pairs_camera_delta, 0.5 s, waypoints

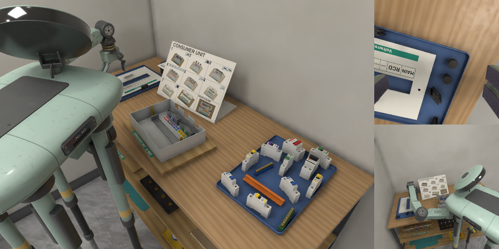R -377 -256 1417, 3 78 63, -57 53 -63, 120. Base. Camera 829, -4 -78 -63

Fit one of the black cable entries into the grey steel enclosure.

position x=+43 y=-24 z=+18 rotation rx=-1.1 ry=-20.3 rz=-16.5 grip=-43 | base forward=+0 left=+0 turn_left=+0.0
